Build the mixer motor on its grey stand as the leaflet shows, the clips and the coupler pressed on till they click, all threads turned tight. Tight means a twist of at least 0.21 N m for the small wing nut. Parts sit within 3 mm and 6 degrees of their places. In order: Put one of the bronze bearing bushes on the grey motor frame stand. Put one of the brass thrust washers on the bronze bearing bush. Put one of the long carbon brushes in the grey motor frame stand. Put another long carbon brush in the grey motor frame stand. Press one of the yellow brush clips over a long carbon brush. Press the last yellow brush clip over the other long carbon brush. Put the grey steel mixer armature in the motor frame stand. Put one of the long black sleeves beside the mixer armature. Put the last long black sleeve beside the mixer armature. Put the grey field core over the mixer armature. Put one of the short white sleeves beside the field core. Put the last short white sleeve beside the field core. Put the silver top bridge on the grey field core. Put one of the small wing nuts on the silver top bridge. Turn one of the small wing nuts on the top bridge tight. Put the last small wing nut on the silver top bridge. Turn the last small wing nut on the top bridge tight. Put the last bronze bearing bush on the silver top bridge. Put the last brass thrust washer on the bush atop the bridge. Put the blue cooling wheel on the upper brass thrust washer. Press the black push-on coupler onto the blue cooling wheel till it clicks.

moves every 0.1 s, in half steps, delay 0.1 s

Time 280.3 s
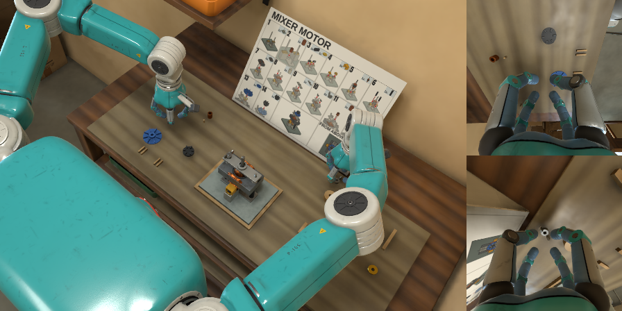C557 R584746394500600500424500435032t500478624i522500623m500523623r477500623e563674327 L470730428498600502506502400029t500521623i521500623m500479624r479500623e403661444

L497498500500498500500
hold
hold
hold
hold
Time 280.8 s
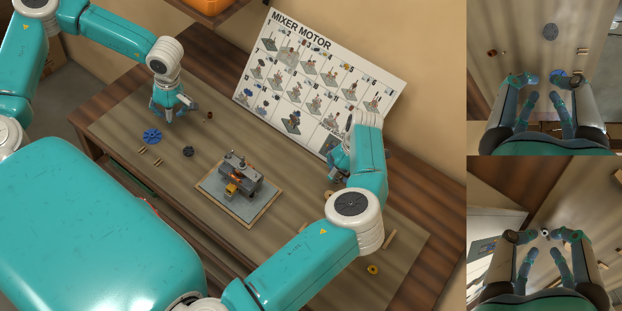C557 R584746394500600500424500435032t500478624i522500623m500523623r477500623e563674327 L469730429498600502508503400029t500521623i521500623m500479624r479500623e402661444

hold
R498496499500528500500
R498496499500554500500 L498498499
R498496499500564500500e496494505
R500498497500566500500
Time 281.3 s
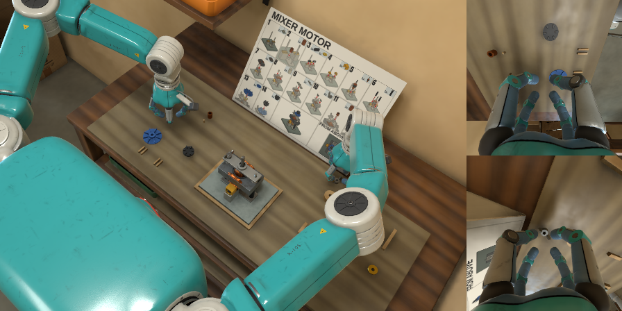C557 R584746394500600500410500456032t500478624i522500623m500523623r477500623e563673327 L469730429498600502508503400029t500521623i521500623m500479624r479500623e402661444

R498496499500566500500
R498496499502566501500
R500496500502566501500e496492502
R501496498500562500500
R498496499500538500500
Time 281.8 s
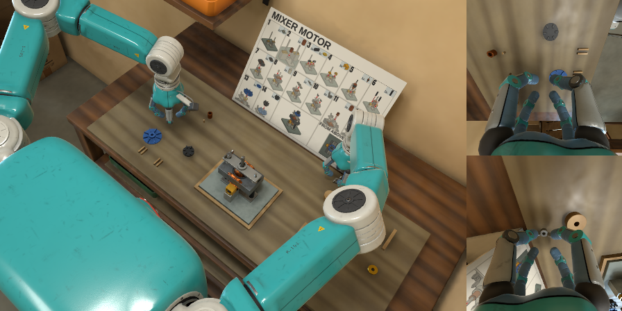C557 R585746394500600500401500516032t500478624i522500623m500523623r477500623e562672328 L469730429498600502508503400029t500521623i521500623m500479624r479500623e402661444

hold
R500498497500502500500
hold
R498496499
hold
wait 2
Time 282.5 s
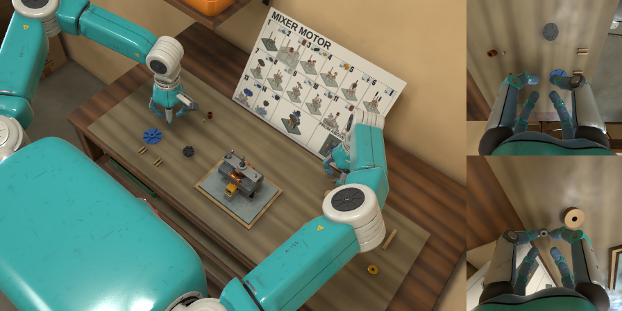C557 R585746394500600500404500527032t500478624i522500623m500523623r477500623e562671328 L469730429498600502508503400029t500521623i521500623m500479624r479500623e402661444

R500512500500488500500
R500526500500480500500
R500534500500484500500
R500530500
R498518499
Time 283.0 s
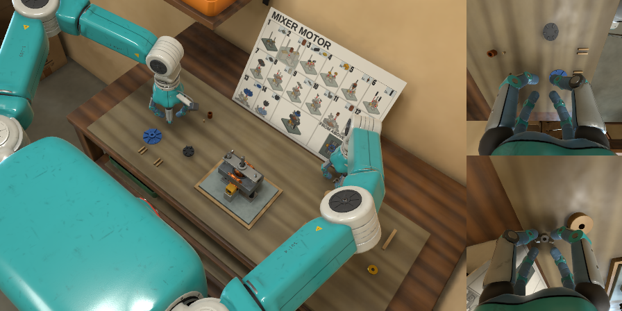C557 R585752394500600500401500517032t500478624i522500623m500523623r477500623e562675329 L469730429498600502508503400029t500521623i521500623m500479624r479500623e402661444

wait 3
R500500497
R500502497
hold
hold
R498498499t500505500i496500500m500496500r504500500
R497496500
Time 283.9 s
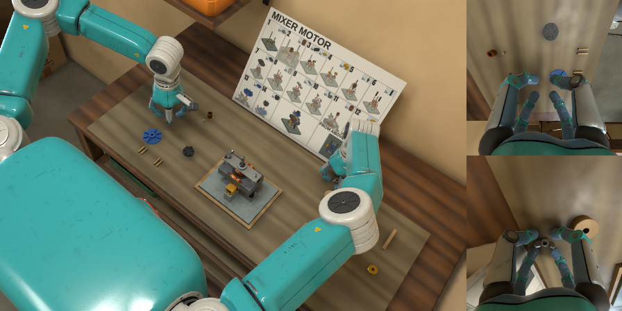C557 R585753394500600500401500517031t500478623i522500623m500523623r477500623e562677329 L469730429498600502508503400029t500521623i521500623m500479624r479500623e402661444

Rt500506499m500496500r504500500
Rt500506499i496500500m500495500r504500500
Rt500505500i496500500r504500500
Rt500504500i496500500m500495500r504500500
Rt500504500i496500500m500495500r505500500
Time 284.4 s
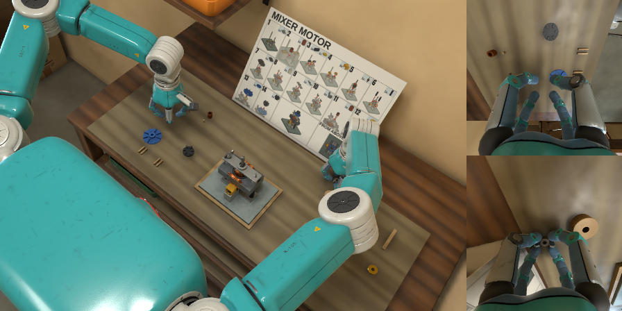C557 R585753394500600500401500517018t500486623i517500623m500517623r483500623e562677330 L469730429498600502508503400029t500521623i521500623m500479624r479500623e402661444

Rt500505500i496500500m500495500r505500500
Ri496500500m500495500r505500500
Rt500499500i501500500m500500499r505500500
Ri501500500m500500499r505500500
Rt500504498i496500498m500495497r503500498
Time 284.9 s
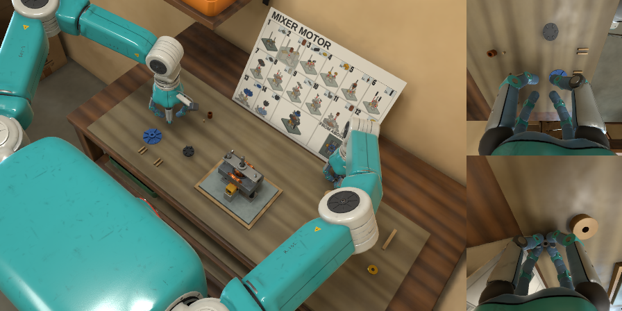C557 R585753394500600500401500517012t500489624i514500624m500514624r488500623e562677329 L469730429498600502508503400029t500521623i521500623m500479624r479500623e402661444

Rt500510496i488500494m500487494r510500494
Rt500510496i486500494m500486494r510500493
Rt500510495i485500493m500485493r512500493
R498494499t500510495i484500492m500484492r512500493
R493476496501496498500t500510494m500483491
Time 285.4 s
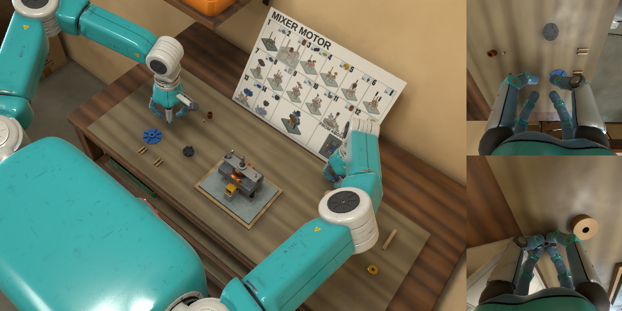C557 R585753394500600500401500517009t500491623i514500623m500513623r491500622e562677329 L469730429498600502508503400029t500521623i521500623m500479624r479500623e402661444

R479456494501492498500i484500491r513500493
R453446488500484500500t500511494i483500491m500482491e508440481
R428446480500476500500m500482490
R415446477500472500500i482500490r513500492
R412446477500470500500m500481489
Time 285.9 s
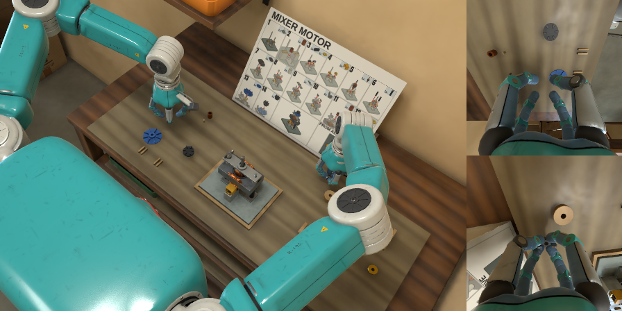C557 R576744392500600500400500505008t500491623i513500623m500513623r491500622e564666325 L469730429498600502508503400029t500521623i521500623m500479624r479500623e402661444

R414448479500472500500t500513493i480501489m500479488r515501491
R414448476500472500500t500513492i479501488m500478487r516501490e491450485
R414448476499470502500i479501488r516501490e487450487
R414446476499470502500t500513492i479501488r516501490
R412448477500472500500i479501488r516501491
